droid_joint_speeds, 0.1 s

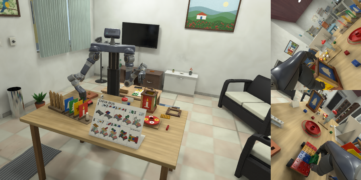R joints 45 40 -47 75 63 -88 -65, 514 -225 80, 0 0 -100, 34 94 0, 15, tips 15 26 124, 15 66 125, 6 45 63, -10 43 55, -22 42 51. L joints 47 7 21 134 57 -101 -56, 346 372 243, 46 15 -87, -87 28 -41, 80, tips 15 1 124, 24 -94 125, 6 -94 126, -10 -40 66, -22 -39 59. Torso joints 600. Base. Camera 2254 366 906, -93 -3 -37, -5 100 6

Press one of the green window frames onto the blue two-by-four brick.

[-0.01, -0.02, -0.01, -0.04, -0.02, 0.04, -0.04, 1.00, 0.001, 0.011, -0.010, 0.000, 0.000, 0.000, 0.000, 0.000, 0.000, 0.000, 0.000, 0.000, 0.000, 0.000, 0.000, -0.01, 0.00, -0.01, 0.00, -0.01, 0.01, 0.01, 0.16, 0.000, 0.000, 0.000, 0.000, 0.000, 0.000, 0.000, 0.000, 0.000, 0.000, 0.000, 0.000, 0.000, 0.000, 0.000, 0.000, 0.000, 0.000, 0.00]
